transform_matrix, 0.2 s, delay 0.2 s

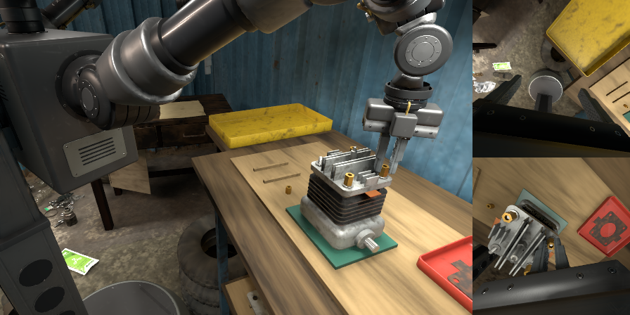R 358 -641 1032, 0 0 -100, 31 -95 0, 13. L 551 48 1102, 0 0 -100, 0 -100 0, 110. Camera -173 -690 1297, 70 53 -48, 61 -79 0
right matrix: 0.949 0.315 0.003 0.358 0.315 -0.949 -0.001 -0.641 0.003 0.002 -1.000 1.032; gripper: 0.013
left matrix: 1.000 0.000 0.000 0.551 0.000 -1.000 0.000 0.048 0.000 0.000 -1.000 1.102; gripper: 0.110

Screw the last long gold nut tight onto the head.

right matrix: 0.934 -0.357 0.001 0.358 -0.357 -0.934 -0.002 -0.642 0.001 0.001 -1.000 1.031; gripper: 0.000
left matrix: 1.000 0.002 0.000 0.551 0.002 -1.000 0.000 0.048 0.000 0.000 -1.000 1.102
